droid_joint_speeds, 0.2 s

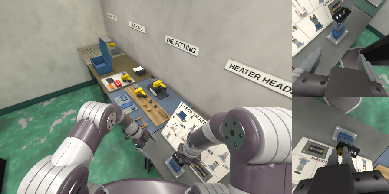R joints 1 -14 45 133 4 16 -163, 247 -188 171, 1 2 -100, 36 93 2, 16. L joints -14 7 66 81 58 54 -148, 316 -32 151, -29 -63 -72, -91 42 0, 94. Torso joints 747. Base. Camera 24 1 828, 73 1 -69, 1 -100 0

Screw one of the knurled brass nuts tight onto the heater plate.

[0.00, 0.00, 0.01, 0.00, -0.02, -0.03, 0.02, 1.00, 0.00, 0.00, 0.00, 0.00, 0.00, 0.00, 0.00, 0.00, -0.001, 0.000, 0.000, 0.00]
